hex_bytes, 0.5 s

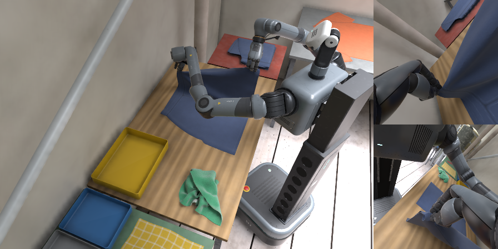R 361 983 1261, 0 100 1, -38 1 -92, 0, tips 15 35 124, 24 50 125, 6 51 126, -13 47 121. L -43 1084 1384, -23 97 11, -32 3 -95, 0, tips 11 -41 123, 23 -47 124, 6 -53 126, -13 -48 121. Base. Camera 1234, 0 75 66, 100 0 0

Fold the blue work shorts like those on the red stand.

807AB16CB800800800FFF8008008008008008008008008008008008007BA98974B800800800FFF800800800800800800800800800800800800800800800
